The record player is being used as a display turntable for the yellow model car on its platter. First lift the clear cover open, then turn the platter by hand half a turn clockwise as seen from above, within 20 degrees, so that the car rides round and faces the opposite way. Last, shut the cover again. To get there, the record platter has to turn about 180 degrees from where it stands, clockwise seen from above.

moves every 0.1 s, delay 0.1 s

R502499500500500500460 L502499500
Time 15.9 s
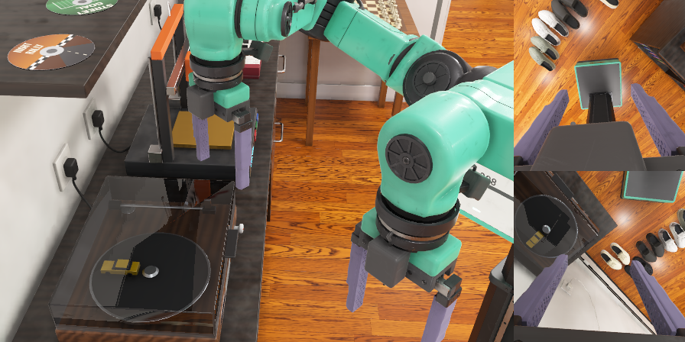C537 R489622414500600500567500425080e527583475 L536622344500600500433500574080e601568308

R501507502502499500460
R500520505505497501460
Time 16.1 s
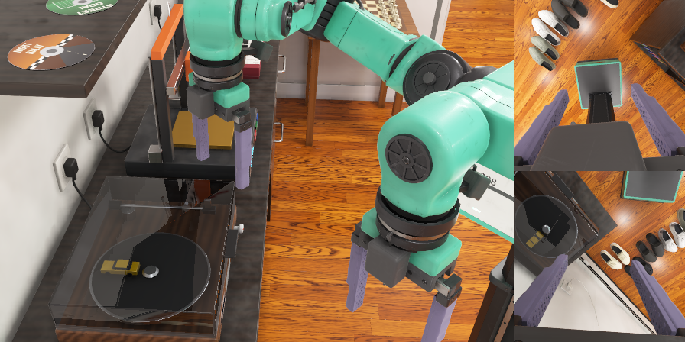C537 R489623415500600501567501426065e527583475 L536622344500600500433500574080e601568308

R498533505508495502460
R495543505511494503500
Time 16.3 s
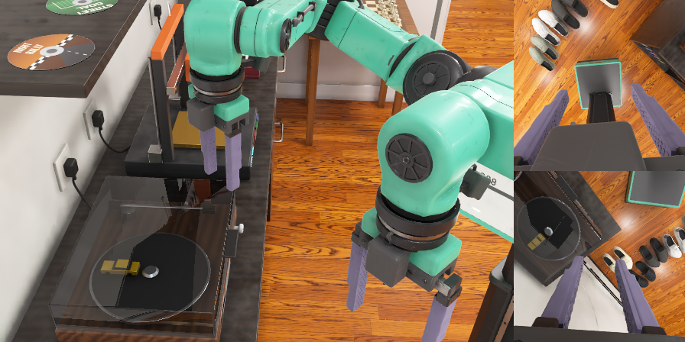C537 R488630416499600507570506428032e527583474 L536622344500600500433500574080e601568308

R492547503511494504500
R492547502511495506500
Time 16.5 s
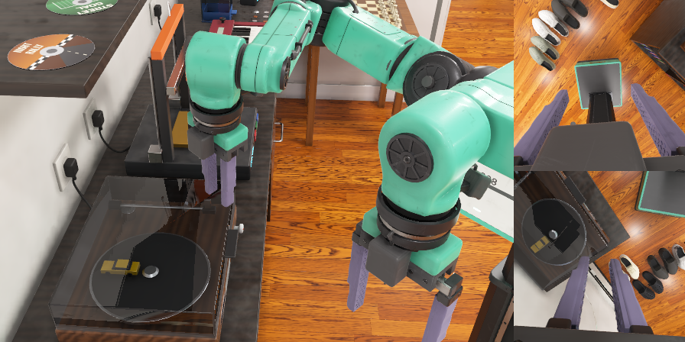C537 R486641417496599516573514433025e524587473 L536622344500600500433500574080e601568308

R493545502510495507500 L501500500
R495542503510495507500
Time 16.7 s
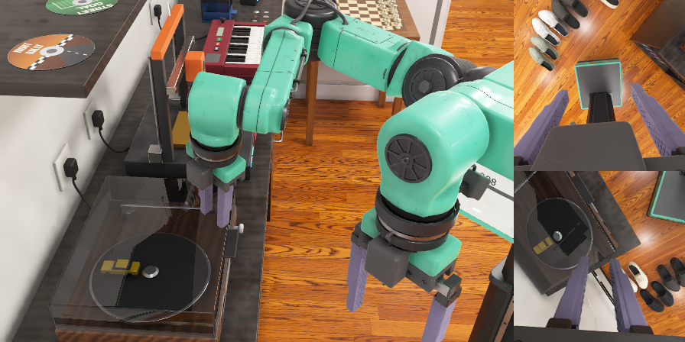C537 R484651417491597523574522437025e522594471 L536622344500600500433500574080e601568308

R499540505510496508500
R501539506510496509500
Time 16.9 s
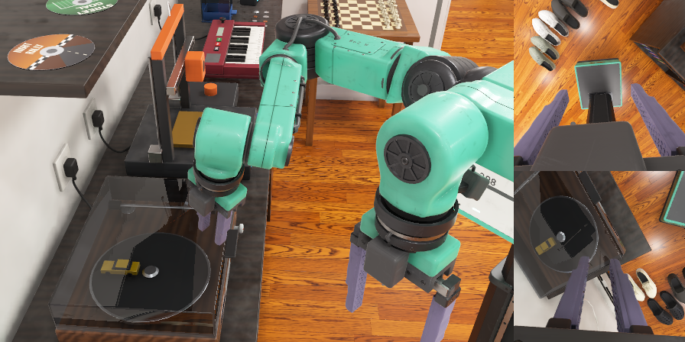C537 R483660418485594530575530441025e521601469 L536622344500600500433500574080e601568308

R504536508510495510500
R507534511510494511500
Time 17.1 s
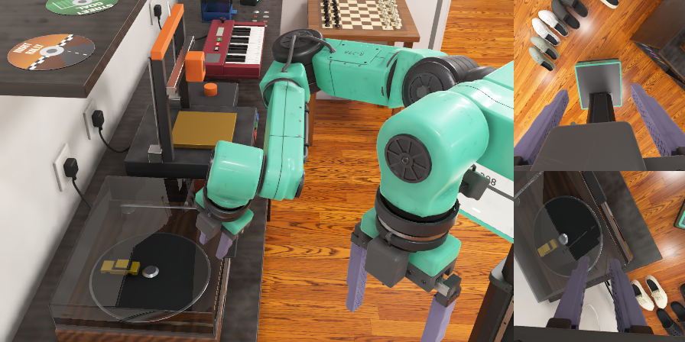C537 R484669420478590537574540446025e521607468 L536622344500600500433500574080e601568308

R511530514510494512500
R513526517510494512500
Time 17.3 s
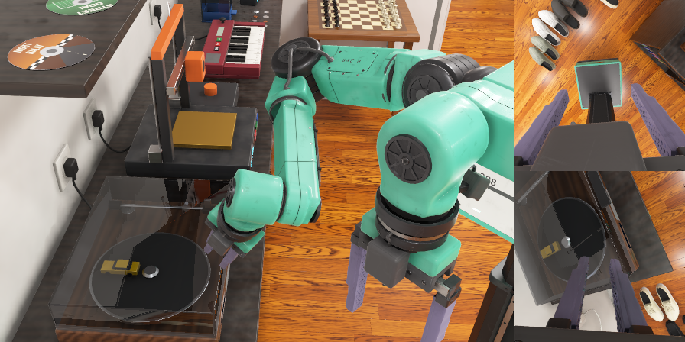C537 R485676423468585542573550453025e522610468 L536622344500600500433500574080e601568308

R515522519509493512500
R516519521509493512500
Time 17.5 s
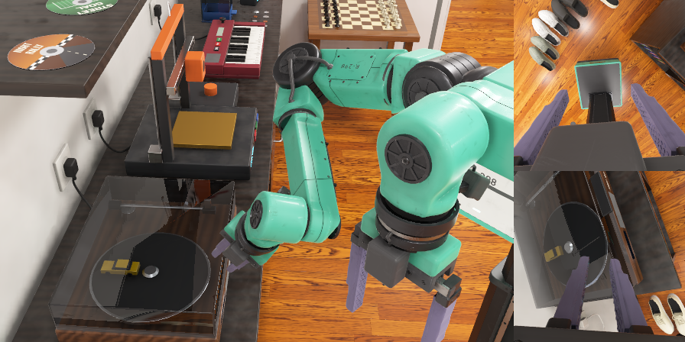C537 R489681427459579546570559461025e523612469 L536622344500600500433500574080e601568308

R515516523509493513500
R514514525509493513500
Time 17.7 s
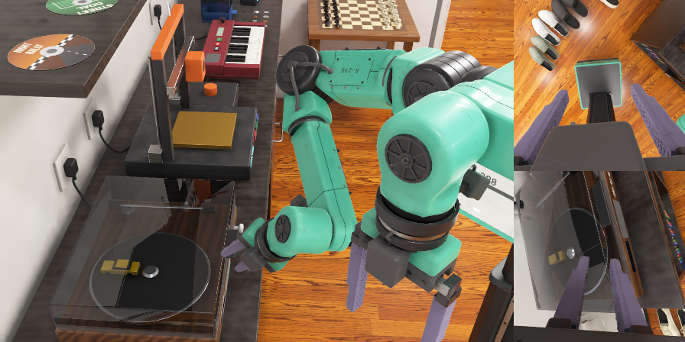C537 R492685432449571549566568469025e525613470 L536622344500600500433500574080e601568308

R513512526509493513500
R512511527508492513500
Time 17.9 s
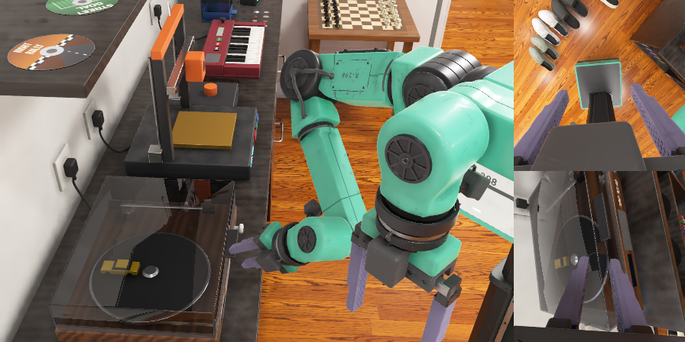C537 R494688438440562550560576477025e527615472 L536622344500600500433500574080e601568308

R508511528508491513500
R504511529508491513500
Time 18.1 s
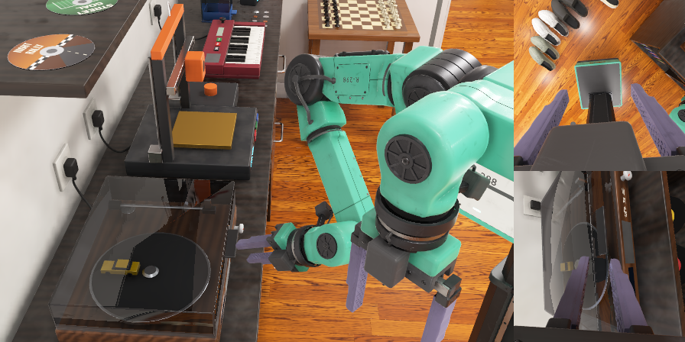C537 R496691444431553549554583486025e529616473 L536622344500600500433500574080e601568308

R501509525507492512500
R499507519505494509500
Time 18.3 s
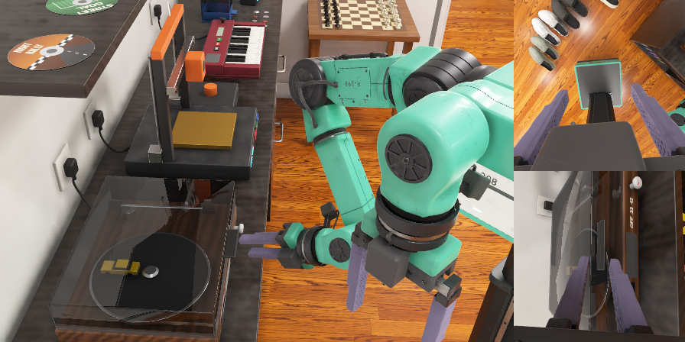C537 R496693450423544547546588494025e531617474 L536622344500600500433500574080e601568308

R499504511503497505500
R500501504502499502500
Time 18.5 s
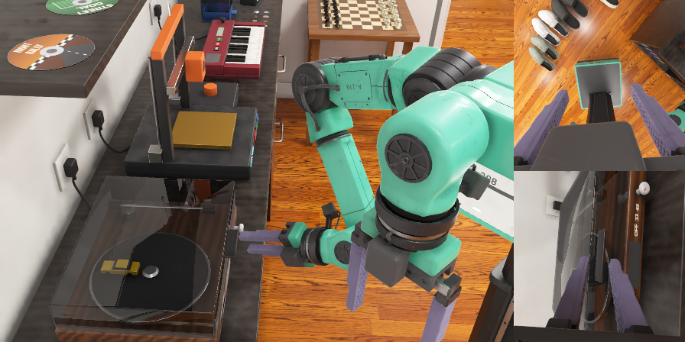C537 R496694452420539546543590497025e532618474 L536622344500600500433500574080e601568308

hold
hold
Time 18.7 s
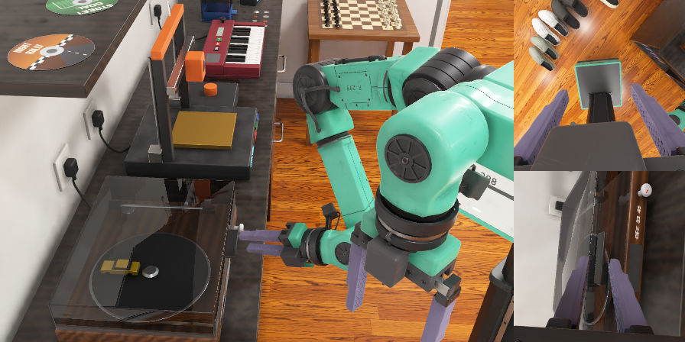C537 R495694453420538546542591498025e532619474 L536622344500600500433500574080e601568308

hold
hold
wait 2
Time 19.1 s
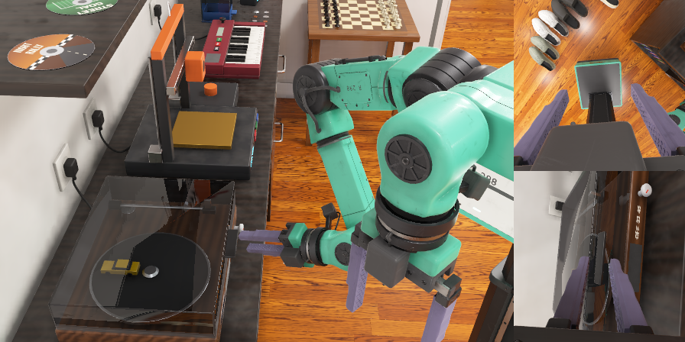C537 R495694453420539546542591498025e532619474 L536622344500600500433500574080e601568308

R501498500
hold
hold
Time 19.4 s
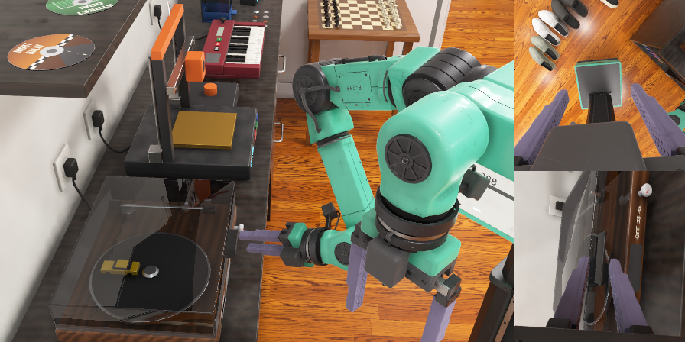C537 R495694453420539546542591498025e532618474 L536622344500600500433500574080e601568308

R500500501
R493506503
R486511505499499501500
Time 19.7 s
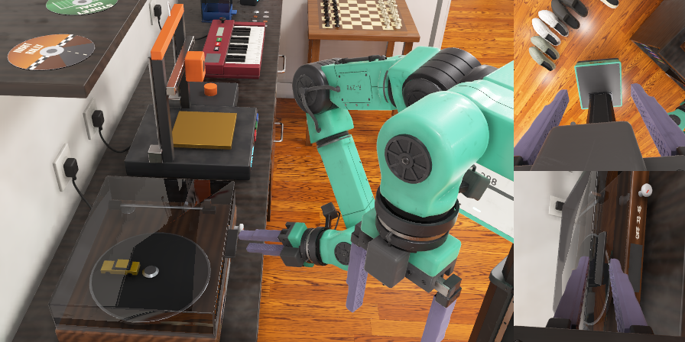C537 R495695453420539546542591498025e532619474 L536622344500600500433500574080e601568308

R485509505
R488504504500500500500
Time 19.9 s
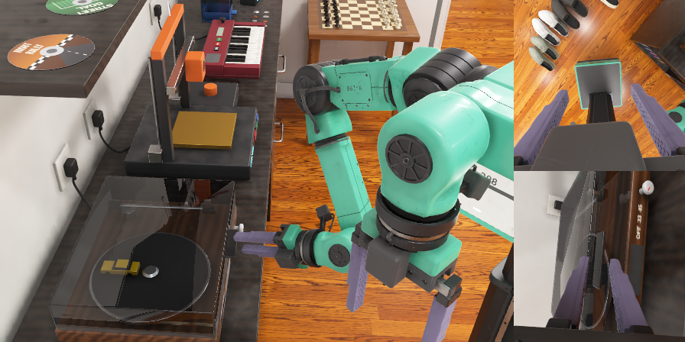C537 R491697454419538545542591498025e532619473 L536622344500600500433500574080e601568308

R493492502
R496480500501502499500
